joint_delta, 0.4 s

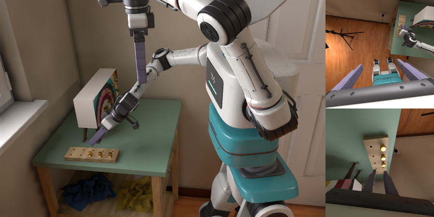R joints 68 47 -92 104 28 -68 -80, 591 -251 847, 65 -14 -75, 40 90 17, 28. L joints 152 9 -114 75 -29 99 -123, 372 28 1275, 0 0 -100, 0 -100 0, 128. Torso joints 378. Base. Camera 386 891 1630, -7 -87 -49, -99 10 -4

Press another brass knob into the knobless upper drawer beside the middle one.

R532442448429525523376500 L500500500499501501500500 B500500500
